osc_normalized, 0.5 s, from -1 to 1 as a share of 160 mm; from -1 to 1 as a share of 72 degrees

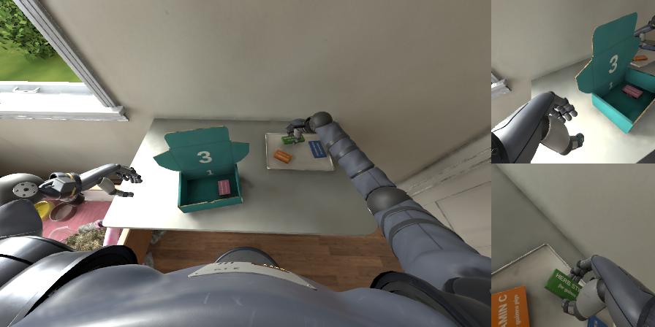R 676 -174 896, 2 0 -100, 96 27 2, 36, tips 15 19 124, 24 70 125, 7 70 125, -10 40 61, -21 40 55. L 323 392 994, -2 -40 -92, -100 4 1, 34, tips 15 -22 124, 21 -71 126, 4 -71 125, -12 -72 122, -27 -74 109. Base. Head 5 56. Camera 122 6 1483, 55 5 -83, 8 -100 0

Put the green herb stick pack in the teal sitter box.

[-0.610, 0.211, 0.259, -0.006, 0.003, 0.462, 0.56, 0.000, 0.000, 0.000, 0.000, 0.000, 0.000, 0.000, 0.000, 0.000, 0.001, 0.006, -0.016, -0.005, 0.004, -0.016, 0.000, 0.000, 0.000, 0.000, 0.000, 0.000, 0.30, 0.000, 0.000, 0.000, 0.000, 0.000, 0.000, 0.000, 0.000, 0.000, 0.000, 0.000, 0.000, 0.000, 0.000, 0.000, 0.000, 0.000, 0.000, 0.000, 0.000]
